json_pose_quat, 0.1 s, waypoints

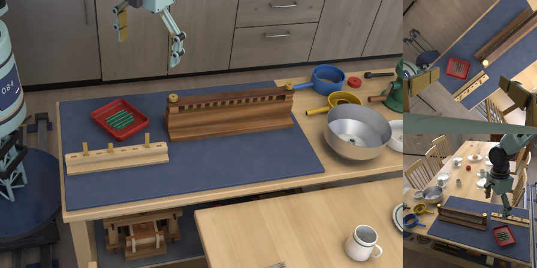R 620 24 296, 0 0 -100, 94 -33 0, 176. Base. Camera 1019 -1042 1081, -14 70 -69, 96 27 8
{"arm": {"position": [0.620, 0.024, 0.296], "rotation": [0.001, -0.815, -0.579, 0.001], "gripper": 0.176}, "base": [0.000, 0.000, 0.000]}

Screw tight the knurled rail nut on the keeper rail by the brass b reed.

{"done": true}
